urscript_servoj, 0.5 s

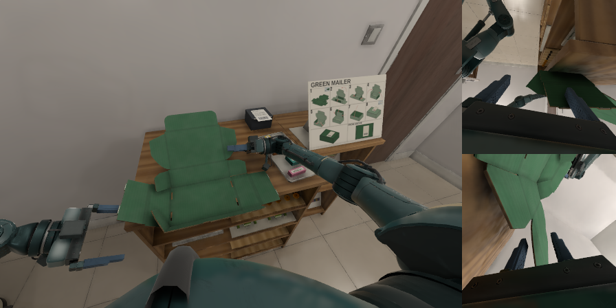R joints 51 33 -59 47 -24 71 -62, 585 -144 83, 16 99 -1, -70 12 71, 47. L joints 8 72 -30 113 124 -53 91, 357 208 63, 8 -84 -53, 99 0 14, 110. Torso joints 365. Base. Head -15 42. Camera 110 -22 499, 72 -19 -67, -26 -97 0
servoj([0.8940, 0.5703, -1.0366, 0.8260, -0.4102, 1.2433, -1.0817]) # right
rq_move(146) # right
servoj([0.1432, 1.2634, -0.5160, 1.9774, 2.1557, -0.9250, 1.5923]) # left
rq_move(0) # left
set_torso([0.365])
set_base([0.000, 0.000, 0.0000])
set_head([-0.2614, 0.7340])

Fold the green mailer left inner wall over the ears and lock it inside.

servoj([1.0386, 0.3126, -1.0789, 0.3537, -0.4451, 1.5246, -1.1250]) # right
rq_move(219) # right
servoj([0.1425, 1.2633, -0.5155, 1.9765, 2.1572, -0.9254, 1.5904]) # left
